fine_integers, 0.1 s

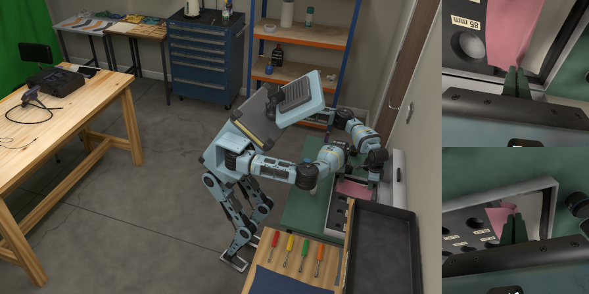R 502 121 890, 24 6 -97, -21 98 1, 2. L 641 145 889, 7 1 -100, -21 98 0, 2. Base. Camera 693 -1331 2192, -42 65 -63, 84 54 0
50159,12074,88972,-3110,28810,469,233,64143,14517,88856,-3233,30554,93,237,0,0,0

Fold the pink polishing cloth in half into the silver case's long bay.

49838,13666,87907,-3117,28793,490,0,63876,16030,87828,-3237,30556,87,0,-6,16,0
